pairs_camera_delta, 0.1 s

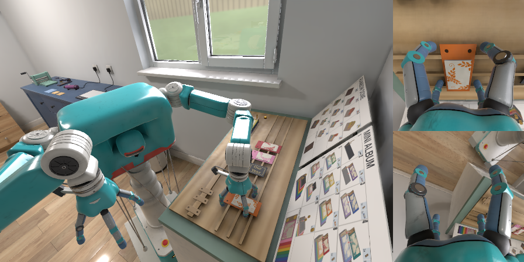R -205 217 452, 12 82 56, 79 -41 45, 126, tips 0 -73 123, 72 0 123, 0 72 123, -72 0 123. L 149 244 659, 12 82 56, -20 -53 82, 101, tips 0 57 123, 58 0 123, 0 -58 124, -57 0 123. Base. Camera 611, -13 -82 -56

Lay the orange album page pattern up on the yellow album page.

L: position x=+0 y=+2 z=+1 grip=+2 thumb thumb_x=+0 thumb_y=+3 thumb_z=+0 index index_x=-2 index_y=+0 index_z=+0 middle middle_x=+0 middle_y=+1 middle_z=+0 ring ring_x=+2 ring_y=+0 ring_z=+0 | base forward=+0 left=+0 turn_left=+0.0
